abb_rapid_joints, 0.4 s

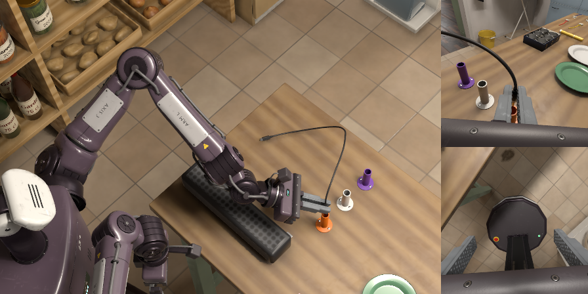R joints 143 19 -96 119 -72 49 -164, 308 -5 155, 0 0 -100, 0 -100 0, 110. L joints -51 142 42 108 -25 -34 -37, 682 170 109, 91 -8 -41, -8 -100 0, 7. Torso joints 577. Camera 542 -577 1697, -6 50 -86, 100 0 -7
T_ROB_R: MoveAbsJ [143.1,18.8,-96.5,119.5,-71.7,48.6,-164.1], vmax, fine, tool0;
T_ROB_R: g_MoveTo 110.0;
T_ROB_L: MoveAbsJ [-50.5,141.6,42.1,107.6,-24.7,-33.8,-37.2], vmax, fine, tool0;
T_ROB_L: g_MoveTo 6.7;
Set_torso [577.3];

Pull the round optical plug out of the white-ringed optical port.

T_ROB_L: g_MoveTo 0.0;
